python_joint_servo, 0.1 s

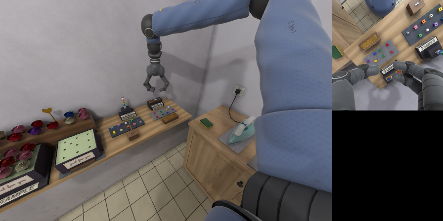R joints 134 34 -128 99 -74 33 88, 781 -259 196, 0 1 -100, 49 87 1, 28, tips 0 -29 158, 15 21 160, -15 21 160. Torso joints 620. Camera 136 -41 531, 74 -33 -59, -41 -91 0
arm.servo_j([2.335, 0.598, -2.233, 1.737, -1.286, 0.567, 1.529])
arm.gripper.move(0.028)
arm.move_thumb(0.000, -0.029, 0.158)
arm.move_index(0.015, 0.021, 0.160)
arm.move_middle(-0.015, 0.021, 0.160)
torso.move(0.620)

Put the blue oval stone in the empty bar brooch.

arm.servo_j([2.333, 0.623, -2.263, 1.745, -1.278, 0.549, 1.548])
arm.gripper.move(0.021)
arm.move_thumb(0.000, -0.022, 0.158)
